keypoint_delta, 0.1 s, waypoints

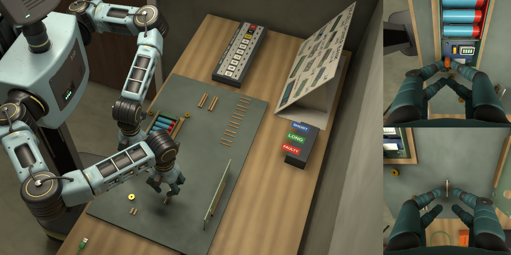R -78 1094 600, 0 100 2, 92 1 -39, 18, tips 19 -17 131, 19 17 131, -19 17 131, -19 -17 131. L -186 1133 743, 0 100 0, 92 0 -39, 7, tips 19 12 130, 19 -11 131, -19 -7 129, -19 5 128. Base. Camera 1199, 0 80 60, 100 0 0

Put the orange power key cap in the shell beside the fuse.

R501500500502500498494500501t500500500i500500500m500500500r500500500 L501509499494500503507500497t500493498i500512496m500507497r500494497 B500500500
